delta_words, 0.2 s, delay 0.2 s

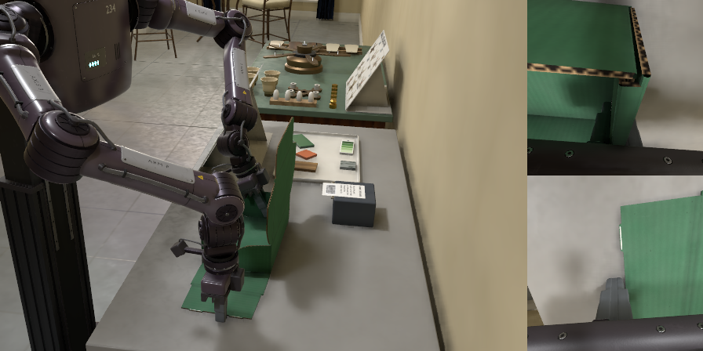R -70 754 898, 0 100 0, 21 0 98, 0. L 26 740 1310, 45 89 -10, 21 0 98, 9. Base. Camera 1546, 1 44 90, 100 -2 0

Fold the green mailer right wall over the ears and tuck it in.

R right 4 down 2 away 9 tipaway 0 L left 1 down 8 away 1 tipright 1 close 3 B500500500
